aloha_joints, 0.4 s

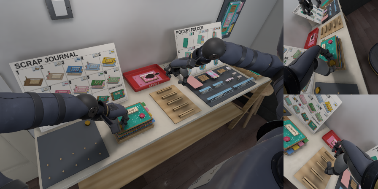R joints 77 63 -66 126 66 -78 46, 488 -215 173, 0 0 -100, 96 26 0, 24, tips 17 20 106, 17 74 108, 7 44 74, -10 40 66, -22 39 60. L joints 122 37 -140 120 104 -17 -5, 441 84 79, 0 0 -100, -35 94 0, 18, tips 15 -30 124, 24 -63 125, 7 -63 125, -10 -43 56, -22 -42 51. Torso joints 603. Base. Camera 106 206 598, 61 -39 -69, -50 -86 6
[2.136, 0.642, -2.444, 2.094, 1.822, -0.291, -0.081, 0.19, 0.015, -0.030, 0.124, 0.024, -0.063, 0.125, 0.007, -0.063, 0.125, -0.010, -0.043, 0.056, -0.022, -0.042, 0.051, 1.345, 1.107, -1.150, 2.199, 1.158, -1.356, 0.805, 0.25, 0.017, 0.020, 0.106, 0.017, 0.074, 0.108, 0.007, 0.044, 0.074, -0.010, 0.040, 0.066, -0.022, 0.039, 0.060, 0.603, 0.000, 0.000, 0.000]

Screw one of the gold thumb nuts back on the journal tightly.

[1.925, 0.761, -2.179, 2.017, 1.970, -0.537, -0.477, 0.04, 0.015, -0.038, 0.122, 0.023, -0.059, 0.124, 0.007, -0.059, 0.124, -0.010, -0.042, 0.056, -0.022, -0.042, 0.051, 1.342, 1.107, -1.152, 2.200, 1.154, -1.353, 0.807, 0.25, 0.017, 0.020, 0.106, 0.017, 0.074, 0.107, 0.007, 0.044, 0.074, -0.010, 0.040, 0.066, -0.021, 0.039, 0.060, 0.605, 0.000, 0.000, 0.000]
